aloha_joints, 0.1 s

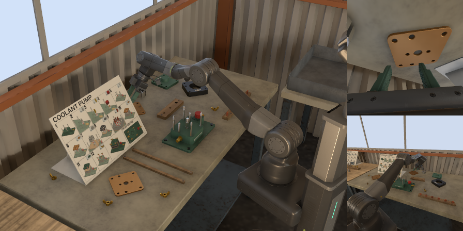R joints -9 76 15 33 77 115, 855 187 47, 13 56 -82, -94 32 7, 56. Torso joints 444. Base. Camera -678 1226 1169, 63 -55 -55, -65 -76 1
[-0.153, 1.318, 0.260, 0.575, 1.345, 2.003, 0.50, 0.444, 0.000, 0.000, 0.000]

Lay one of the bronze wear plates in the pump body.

[-0.154, 1.322, 0.261, 0.574, 1.341, 2.000, 0.50, 0.444, 0.000, 0.000, 0.000]
